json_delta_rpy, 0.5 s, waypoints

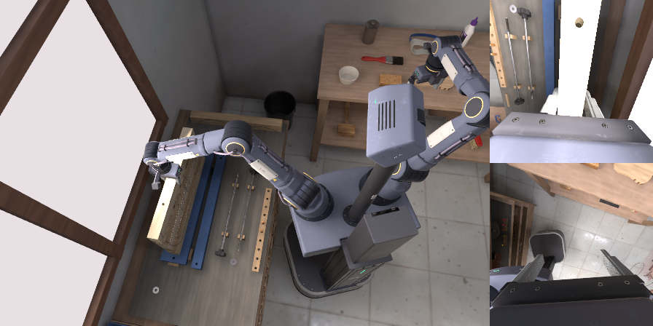R 355 -370 400, 0 0 -100, 0 -100 0, 110. L 250 679 307, 0 0 -100, 39 92 0, 44. Base. Camera -368 391 1517, 46 -1 -89, -20 -98 -9

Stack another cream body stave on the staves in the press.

{"right": {"position": {"x": 0.0, "y": -0.2, "z": 0.0}, "rotation": {"roll": 0.1, "pitch": -0.1, "yaw": 0.0}}, "left": {"position": {"x": -0.5, "y": -0.6, "z": -9.6}, "rotation": {"roll": 0.0, "pitch": -0.1, "yaw": -0.1}, "grip": 0.31}}
